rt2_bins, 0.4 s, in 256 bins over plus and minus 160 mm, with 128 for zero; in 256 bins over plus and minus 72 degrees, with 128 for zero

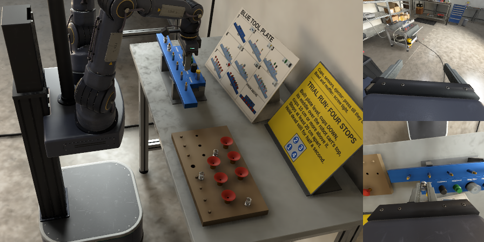R 415 -78 155, 0 -1 -100, 1 100 -1, 16. L -169 476 296, -86 -32 -41, -35 94 0, 110. Base. Camera -10 -1421 1102, 23 72 -66, 97 -25 6

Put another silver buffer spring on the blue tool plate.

0 123 201 132 128 128 128 226 128 128 128 128 128 128 0 128 128 128
